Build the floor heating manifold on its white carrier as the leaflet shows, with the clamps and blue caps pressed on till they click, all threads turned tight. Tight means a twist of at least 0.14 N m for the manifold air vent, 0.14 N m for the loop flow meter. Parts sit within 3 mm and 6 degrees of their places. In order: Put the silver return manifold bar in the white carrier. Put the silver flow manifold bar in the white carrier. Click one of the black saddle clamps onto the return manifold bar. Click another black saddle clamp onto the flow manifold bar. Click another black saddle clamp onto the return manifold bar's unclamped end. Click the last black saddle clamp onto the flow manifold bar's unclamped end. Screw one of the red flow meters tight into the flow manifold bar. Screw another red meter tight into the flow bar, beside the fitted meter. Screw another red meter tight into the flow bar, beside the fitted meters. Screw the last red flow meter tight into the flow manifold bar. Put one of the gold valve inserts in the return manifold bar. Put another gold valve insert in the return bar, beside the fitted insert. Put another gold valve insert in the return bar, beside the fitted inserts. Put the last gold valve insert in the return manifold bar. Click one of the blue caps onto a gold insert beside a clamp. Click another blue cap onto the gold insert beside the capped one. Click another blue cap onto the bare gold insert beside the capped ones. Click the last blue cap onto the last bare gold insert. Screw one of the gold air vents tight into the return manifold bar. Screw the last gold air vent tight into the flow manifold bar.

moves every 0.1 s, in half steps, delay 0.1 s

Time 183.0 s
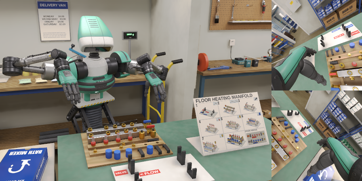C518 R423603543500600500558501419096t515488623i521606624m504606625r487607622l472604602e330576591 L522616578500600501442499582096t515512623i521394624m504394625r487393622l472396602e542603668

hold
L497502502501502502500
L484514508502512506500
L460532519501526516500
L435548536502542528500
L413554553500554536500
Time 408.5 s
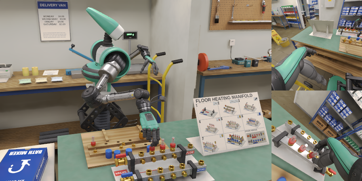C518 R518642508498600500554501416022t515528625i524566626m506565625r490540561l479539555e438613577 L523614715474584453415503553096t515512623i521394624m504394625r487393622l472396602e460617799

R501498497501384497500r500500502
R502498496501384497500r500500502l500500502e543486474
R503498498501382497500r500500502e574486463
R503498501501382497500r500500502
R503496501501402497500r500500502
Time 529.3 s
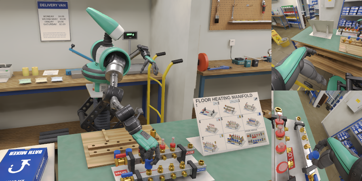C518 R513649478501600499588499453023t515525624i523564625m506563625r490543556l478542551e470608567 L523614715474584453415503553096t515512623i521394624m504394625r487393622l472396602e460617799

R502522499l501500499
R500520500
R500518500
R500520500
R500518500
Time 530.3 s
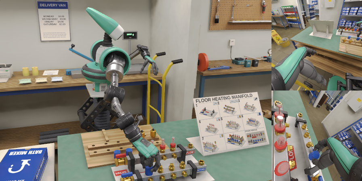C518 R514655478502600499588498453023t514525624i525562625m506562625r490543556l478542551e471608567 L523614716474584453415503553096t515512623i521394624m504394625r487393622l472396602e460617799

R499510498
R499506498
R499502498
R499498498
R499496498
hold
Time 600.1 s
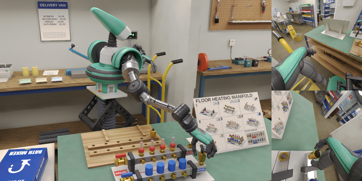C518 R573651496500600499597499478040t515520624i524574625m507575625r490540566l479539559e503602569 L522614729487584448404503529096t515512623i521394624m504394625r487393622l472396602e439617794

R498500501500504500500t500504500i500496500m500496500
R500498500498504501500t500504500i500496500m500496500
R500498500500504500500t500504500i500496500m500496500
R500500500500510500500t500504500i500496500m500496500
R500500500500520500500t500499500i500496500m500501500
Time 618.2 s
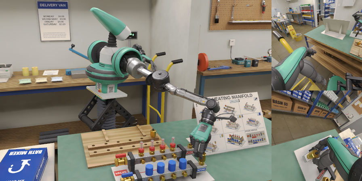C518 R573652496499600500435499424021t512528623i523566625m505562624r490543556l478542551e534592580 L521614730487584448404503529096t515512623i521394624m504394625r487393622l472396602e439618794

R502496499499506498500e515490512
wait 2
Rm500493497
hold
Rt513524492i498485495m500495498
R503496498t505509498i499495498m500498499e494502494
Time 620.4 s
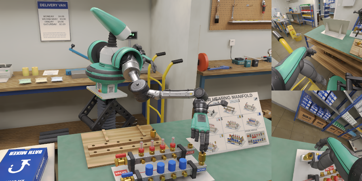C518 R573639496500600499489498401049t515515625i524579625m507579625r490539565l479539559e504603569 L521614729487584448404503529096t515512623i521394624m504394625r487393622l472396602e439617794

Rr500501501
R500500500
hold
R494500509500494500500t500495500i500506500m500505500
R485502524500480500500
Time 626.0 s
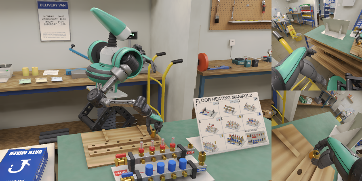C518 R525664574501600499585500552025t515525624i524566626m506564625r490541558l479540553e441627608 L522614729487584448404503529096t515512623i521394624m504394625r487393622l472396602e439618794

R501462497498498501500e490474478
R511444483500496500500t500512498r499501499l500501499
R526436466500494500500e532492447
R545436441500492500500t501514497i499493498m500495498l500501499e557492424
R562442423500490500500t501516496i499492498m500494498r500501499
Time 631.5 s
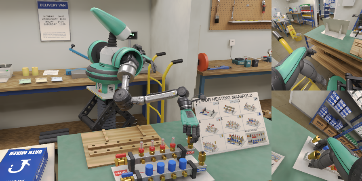C518 R566645521499600500540500408039t514519625i524573626m506572626r490541557l478541552e479617575 L521614729487584448404503529096t515512623i521394624m504394625r487393622l472396602e439618794

R498500501500386500500t501500500i500502500l501497504
R499500498502384499500r500500503l501498505
R499500498502384499500r500500502
R499500498502386499500m501500500r500500502e543488486
R500500500502386499500r500500502l500500502e573488483
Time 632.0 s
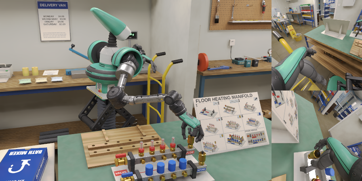C518 R566645521499600499599501486042t515518625i524575626m506575626r490540563l479539558e478613573 L521614729487584448404503529096t515512623i521394624m504394625r487393622l472396602e439618794

R501500502502384499500r500500502
R501498502502388499500r500500502
R500496500502410499500
R500498500500438500500r500500501
R498500501500466500500
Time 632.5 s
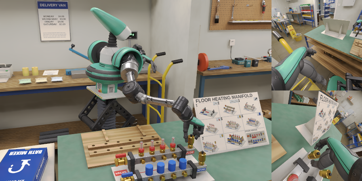C518 R566645521501600499576500565041t515518625i524575626m507575626r490540566l478539560e500602568 L522614729487584448404503529096t515512623i521394624m504394625r487393622l472396602e439618794

hold
hold
R500498500498500501500
hold
hold
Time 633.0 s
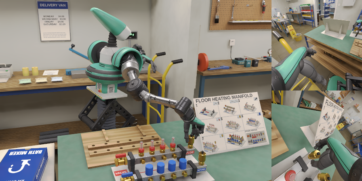C518 R566645521500600499572501570041t515518625i524575626m507575626r490540566l478539560e502601568 L521614729487584448404503529096t515512623i521394624m504394625r487393622l472396602e439618794

R500500500501502502500t500504500i500496500m500497500
Rt500506500i500494500m500494500
R500498500500502500500t500506500i500494500
R500498500500504500500t500505500i500493500m500494500
R500500500500504500500t500505500i500494500m500494500
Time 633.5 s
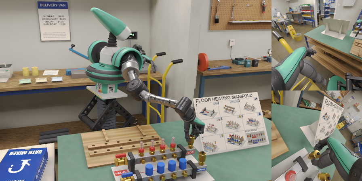C518 R566645521500600499573501568029t515525625i524568626m507569626r490540566l478539560e501601568 L522614729487584448404503529096t515512623i521394624m504394625r487393622l472396602e439618794

R500500500500504500500t500505500m500494500
R500500500500510500500t500508498i499495498m499497498
R499500498500520500500t502521494i498490497m499492496r500501498l501500498
R499500498500538500500t504533487i497485494m499486493r500500497
R500500500500558500500t504534486i497483494m499484493l501500497
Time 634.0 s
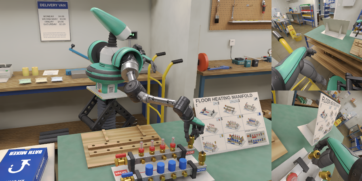C518 R566645521499600499583501556024t515527624i524566626m506567625r490541564l479539558e496604569 L522614729487584448404503529096t515512623i521394624m504394625r487393622l472396602e439618794

R500500500499584498500i497481493m499483493r500500497
R502500499499602498500r500500497l501500497
R502500499499610498500r500500497e421536526
R502500499500612500500r500500497l500500498
R502500499502612499500r500501497l500500498
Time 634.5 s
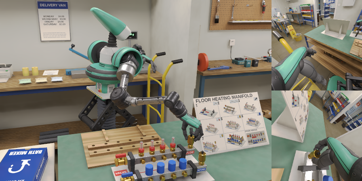C518 R566645521499600499596501472023t515528624i524565625m505566625r490540560l479539555e477615574 L521614730487584448404503529096t515512623i521394624m504394625r487393622l472396602e439617794

R502500499501612497500
R502500499499612498500r500501498l500501498
R501500497500612500500
R502500496501612502500
R501500497499612503500t502533487r499501499l500501499
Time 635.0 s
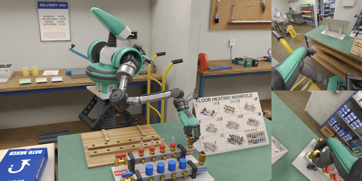C518 R566645521501600500529500404023t515527624i524565625m505566625r490541557l479540552e482619576 L521614729487584448404503529096t515512623i521394624m504394625r487393622l472396602e439617794

R499498496499612503500
R498498497499610503500e594484493
R498498497499588503500i498482494r500502499l500501499
R499498498499562503500
R497498499501534502500
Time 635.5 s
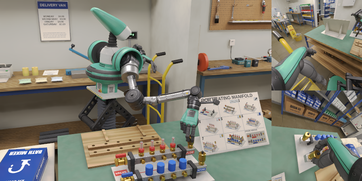C518 R566645521500600499449499414023t513527624i525563625m505566625r490543556l478542551e502617575 L522614729487584448404503529096t515512623i521394624m504394625r487393622l472396602e439618794

hold
Rt505534486i496484494
hold
Rt504526491i497488496m500488495
R497498499501498502500t501509498i500495499m500496499
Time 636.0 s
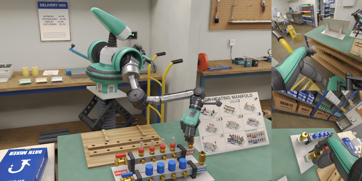C518 R566645521500600499444499417023t513527624i524564625m505566625r490543556l478542551e503616575 L522614729487584448404503529096t515512623i521394624m504394625r487393622l472396602e439618794

R496498501501492502500t500499500i501500500m500501500
R497498499500472500500t500499500i501501500
R497498499502450499500t499499500i500502500m500502500
R498500501503420501500t499499500i500502500m500503500e426508497
R498500501501396502500t499496499i500506500m500506500r500499501l500499501
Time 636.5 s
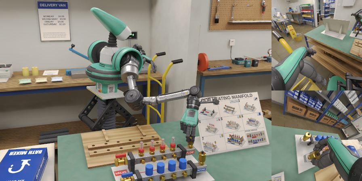C518 R566645521500600500476500403029t513523625i525566625m505568625r490543556l478542551e494618575 L522614729487584448404502529096t515512623i521394624m504394625r487393622l472396602e439618794

R497500502500384500500t501493499i499509500m501507500r500499502
R497500502502382499500m501505500r500498506l501498505e415502509
R498500501502382499500t501498500m501502500r500499504l501499503
R500498500501382497500r500498506l501499506
R500498500501382497500t501502501r500499505
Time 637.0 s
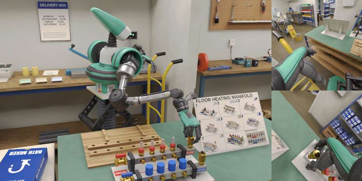C518 R566645521498600500571501430042t514517624i524575625m506575625r490541561l479540555e476617576 L521614729487584448404503529096t515512623i521394624m504394625r487393622l472396602e439618794

R497500499501382497500l500499504
R497500499501382497500r500500502l500500502
R499498498501382497500r500500501
R502498499502382499500
R501498502502388499500
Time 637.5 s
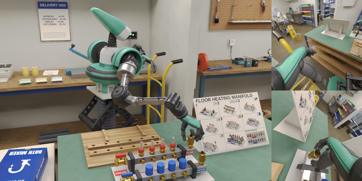C518 R565645521499600499596501527041t515519625i524575625m506575625r490540566l478539560e486609570 L521614729487584448404503529096t515512623i521394624m504394625r487393622l472396602e439618794

R501496502502410499500
R501496502502438499500
R498498501500466500500
hold
hold
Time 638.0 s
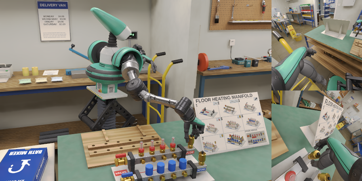C518 R566645521500600499572500570041t515519625i524575625m506575625r490540566l478539560e501600568 L522614729487584448404503529096t515512623i521394624m504394625r487393622l472396602e439618794

R500500500500500500500
hold
hold
R502498499t500504500i500497500m500497500
R502496499500502500500t500506500i500495500m500495500
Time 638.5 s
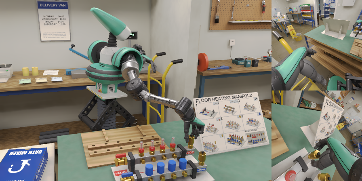C518 R566645521500600499572500570041t515519625i524575625m506575625r490540566l478539560e502600568 L522614729487584448404503529096t515512623i521394624m504394625r487393622l472396602e439618794

R500498500500504500500t500506500i500495500m500495500
R498500501500504500500t500506500i500495500m500495500
R500500500500504500500t500505500i500495500m500495500
R501498502500504500500t500500499i500495500m500495500
R501500502500510500500i500494500m501500500
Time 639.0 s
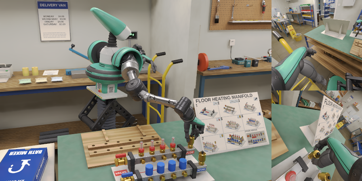C518 R566645521500600499574500567027t515525625i524567626m506567626r490540566l478539560e500601568 L521614729487584448404503529096t515512623i521394624m504394625r487393622l472396602e439618794

R500500500500518500500t501515496i499495498m500495497r500500499l500500499
R499500498500538500500t503529491i498491496m500490495r500500497l501500497
R500498500500560500500t503530490i498490496m499488495
R503498501500584500500t503526492m499489496r500500497
R503498501500600500500t503524492r500500497l501500498e413544524
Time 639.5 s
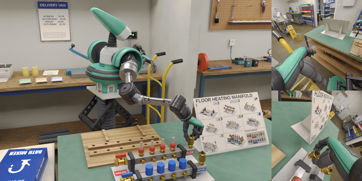C518 R566645521499600499595501531024t515527624i524566625m506567625r490540563l479539557e487609570 L521614729487584448404503529096t515512623i521394624m504394625r487393622l472396602e439618794

R503498501499610498500t503526491i498488497m500488496l500500498e427548532
R503500501499612498500t503529489i498486496m500487495r500500497l500500498e450546533
R503500501499612498500t503532487i497485495m500485494r500500497l500500498
R503500501500612500500t504534487i497484495l500501498
R504500499500612500500m499484494r500501498l500501498
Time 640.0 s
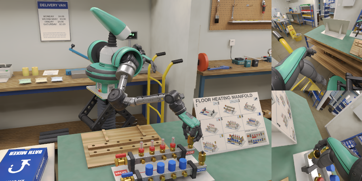C518 R566645522499600499578500437023t515528624i524566625m506567625r490540559l479540553e476618577 L521614729487584448404503529096t515512623i521394624m504394625r487393622l472396602e439617794

R503500498500612500500r500501498l500501498
R502498499500612500500
R501498497501612502500e572490486
R501500497499612503500r499501499l500501499
R501498497499608503500e593478488
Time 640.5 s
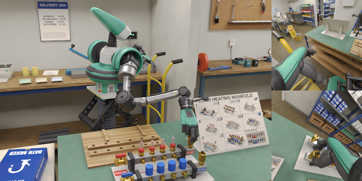C518 R566645521501600500490500401023t515528624i524565625m505566625r490541557l478541551e490619575 L521614729487584448404503529096t515512623i521394624m504394625r487393622l472396602e439618794

R501498497499588503500
R499498498501562504500t504534486r500502499
R499498498501534502500
hold
hold
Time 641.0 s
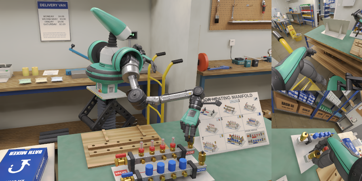C518 R566645521501600499445500417023t514528624i524565625m505566625r490543555l478542551e503617575 L522614729487584448404503529096t515512623i521394624m504394625r487393622l472396602e439618794

R497498499502498503500t504526491i498488496m501488495
R499496498502492503500t501509498i499496499m500496499
R499496498501474502500t500499500i500501500m500501500
R499498498501452502500i500501500
R498500501501420502500t500499500i500502500m500502500e426508497
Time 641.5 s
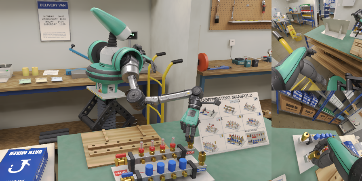C518 R567645521500600499461499408027t515525625i524566625m505568626r490543555l478542551e499617575 L522614729487584448404503529096t515512623i521394624m504394625r487393622l472396602e439618794

R498500501501396502500t499499500i500503500m500502500
R496500501501386502500t499495499i500506500m500506500r500499501l500499501
R496500501503384501500t500493499i500507500m500507500r500499502e416500508
R497500502502382499500m501504500r500498506l501498505
R498500501502382499500t501498500i500503500r500499504l501499504
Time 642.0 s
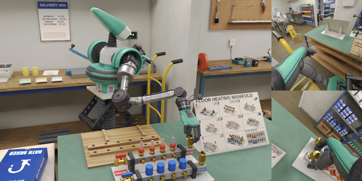C518 R566645521499600500555500416041t514518624i524574625m505575626r490542558l478540553e478618576 L521614729487584448404503529096t515512623i521394624m504394625r487393622l472396602e439618794

R497500499502382499500r500498507l501498504
R497500499502382499500r500499505l501499503
R498500501502382499500
R500500500502382499500t500501500r500500502l500500502
R500500500503382498500
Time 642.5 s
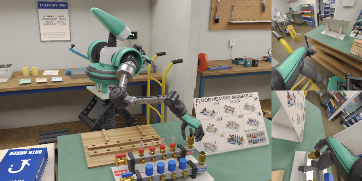C518 R566645521498600499600502506041t515518624i524575625m506575626r490540565l479539558e482612572 L521614729487584448404503529096t515512623i521394624m504394625r487393622l472396602e439618794

R500500500503386498500l500500501
R501498502502410499500l500500501
R499496503500438500500
R498496501500466500500
R498498501500486500500
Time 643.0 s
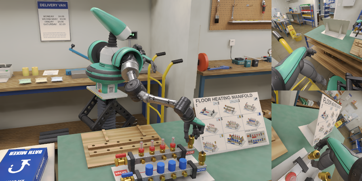C518 R566645521500600499573500569041t515519624i524575625m506575626r490540566l478539559e501600568 L522614729487584448404503529096t515512623i521394624m504394625r487393622l472396602e439618794

hold
hold
hold
Rt500505500i500495500m500494500
R499500498500502500500
R499500498500504500500i500495500m500494500
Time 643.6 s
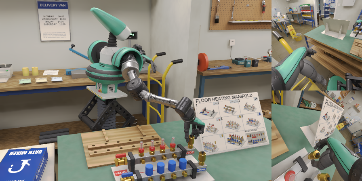C518 R566645521500600499572500569033t515522624i524571625m506570626r490540566l478539559e502600568 L522614729487584448404503529096t515512623i521394624m504394625r487393622l472396602e439618794

R500500500500504500500t500504500i500495500m500494500
R500500500500504500500i500495500m500494500
R500500500500504500500t500504500i500495500m500499499
R498500501500510500500t500501500i500499500m500498499
R500500500500520500500t501513497i499494498m500492497r500500499l500501499
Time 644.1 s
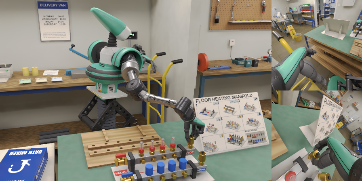C518 R566645521500600499575501566027t515524625i524566626m506567626r490540566l478539559e500601568 L522614729487584448404503529096t515512623i521394624m504394625r487393622l472396602e439618794

R499500498500538500500t503524492i498489496m500486495r500500497l501501498
R499500498500558500500l501501497
R500500500500584500500t503524492i498489496r500500497
R500500500500602500500t502527491i498487496m499485494r500500497l501500498e407542523
R500500500499610498500t503530489i498485495m499483493r500500497l500500498e423544529
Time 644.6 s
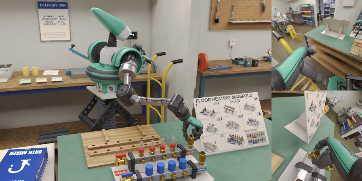C518 R566645521499600499599501512024t515526624i524565625m507566625r490540562l479540556e483611571 L521614729487584448404503529096t515512623i521394624m504394625r487393622l472396602e439618794

R500500500499610498500t503531488r500500497l500500498e452546532
R500500500500612500500r500500497l500500498
R500500500500612500500l500501498
R502500499500612500500
R502500499500612500500r500501498l500501498
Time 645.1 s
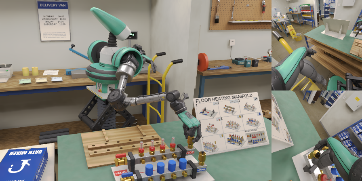C518 R566645521500600500564500423024t515527624i524565625m507566625r490540558l479540553e477619577 L521614729487584448404503529096t515512623i521394624m504394625r487393622l472396602e439617794

R502500499498612501500
R502500499499612503500e572490486
R501500497499614503500r499501499l500501499
R501498497499610503500
R499498498501588502500e582482496
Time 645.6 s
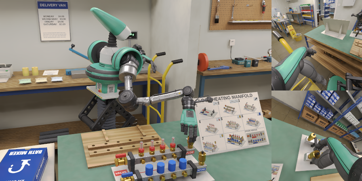C518 R566645521501600499480499402024t515527624i524565625m507566625r490541556l478542551e490619575 L521614729487584448404503529096t515512623i521394624m504394625r487393622l472396602e439618794

R499498498501560502500t504531488r500502500
R499498498499532503500
hold
hold
Rt503524492i498489497m499487495
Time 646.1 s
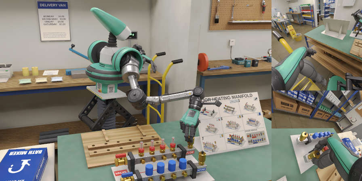C518 R566645521500600499445499417024t514527624i524565625m507566625r490543556l478542551e503616575 L521614729487584448404503529096t515512623i521394624m504394625r487393622l472396602e439618794

R499498498501494502500t501508498i499496499m500495498
R499498498501474502500t500499500i500501500m500501500
R500498500501450502500t500499500i500501500
R500498500503420501500t500499500i500502500m500502500
R498500501503396501500t499499500i500503500m500502500e409508500
R497500502500386500500t500495500i500506500m500506500r500499501l500499501
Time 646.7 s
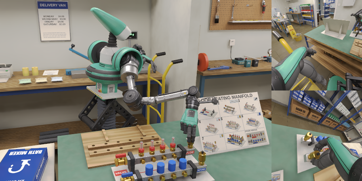C518 R566645521499600500485500401029t515523624i524567625m507568626r490543556l478542551e490619575 L522614729487584448404503529096t515512623i521394624m504394625r487393622l472396602e439618794

R497500502500384500500t500493500i500507500m500507500r500499502
R498500501502382499500t500495500r500498506l501498505
R500500500502382499500t500499500r500500505l501499504e452484500
R500500500501384497500r500499503l501499506
R497500499501384497500i500501500r500500502
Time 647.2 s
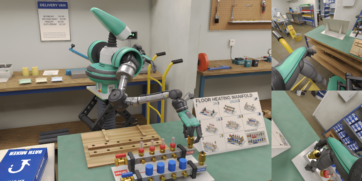C518 R566645522498600499578501438042t515518624i524574625m507575626r490541562l479540555e475616575 L521614729487584448404503529096t515512623i521394624m504394625r487393622l472396602e439617794

R497500499502382499500r500500502l500499503
R499500498502382499500r500500502
R502498499503382498500r500500502l500500501
R501498502503388498500
R501498502502410499500r500499501
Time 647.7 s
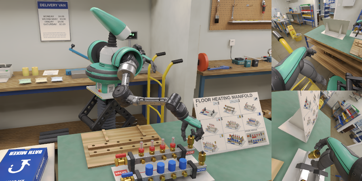C518 R566645521500600499593501537042t515519624i524575625m507575626r490541565l478539559e491606569 L521614729487584448404503529096t515512623i521394624m504394625r487393622l472396602e439617794

R499498503500438500500r500499501
R498498501501466502500
R498498501501486502500
hold
hold
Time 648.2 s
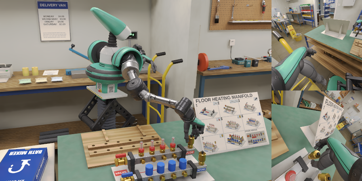C518 R566645522500600500571500570042t515519624i524575625m507575626r490540566l479539559e502600568 L522614729487584448404503529096t515512623i521394624m504394625r487393622l472396602e439617794

hold
R500500500498502501500t500505500i500496500m500494499
hold
R500500500499504498500t500505500i500496500m500494500
Rt500504500i500496500m500495500
R499500498500504500500t500504500i500496500m500495500
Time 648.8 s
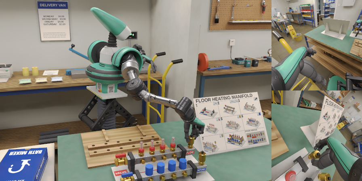C518 R566645521500600499573501569032t515523624i524571625m507569625r490540566l479539559e501600568 L522614729487584448404503529096t515512623i521394624m504394625r487393622l472396602e439617794

R500498500500504500500t500504500i500496500m500499500
R500500500500510500500t500499500i500496500
R500500500500518500500i500496501
R500500500500538500500t500502499i499500500m500498499
R500500500500560500500t501516496i499495498m499493497r500500499l500500499
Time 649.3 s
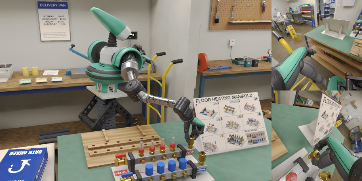C518 R566645521500600499580501560029t515523625i524566626m507568626r490540566l479539559e495604568 L522614729487584448404503529096t515512623i521394624m504394625r487393622l472396602e439617794

R499500498500584500500t503528492i498489496m499487495r500500497l501500497
R500498500499602498500t504534487i498483494m499483493
R501498502499610498500r500500497e426548530
R503500501499610498500r500500497l501500498e452546532
R503498501501610497500t504531488l501500498
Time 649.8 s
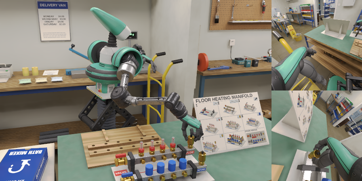C518 R566645521499600499600501492023t515528624i525566625m506567625r490540563l479539557e479614573 L521614729487584448404503529096t515512623i521394624m504394625r487393622l472396602e439618794

R502498499501612497500r500500497l500500498
R503500498500612500500r500500497l500500498
R503500498500612500500
R502498499498612501500r500501498l500501498
R501498497498614501500e572490486
